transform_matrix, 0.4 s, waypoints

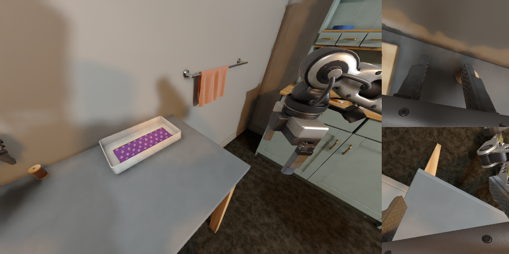R 330 -275 162, 0 0 -100, -97 23 0, 108. L 437 530 100, 35 29 -89, 63 -77 0, 43. Base. Camera 126 -12 421, 79 -11 -60, -14 -99 0
right matrix: -0.225 -0.974 -0.004 0.330 -0.974 0.225 -0.001 -0.275 0.001 0.003 -1.000 0.162; gripper: 0.108
left matrix: 0.689 0.632 0.355 0.437 0.563 -0.775 0.288 0.530 0.457 0.002 -0.890 0.100; gripper: 0.043
base: 0.000 0.000 0.000

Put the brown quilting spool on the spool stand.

left matrix: 0.791 0.449 0.416 0.464 0.396 -0.893 0.211 0.494 0.466 -0.002 -0.885 0.085
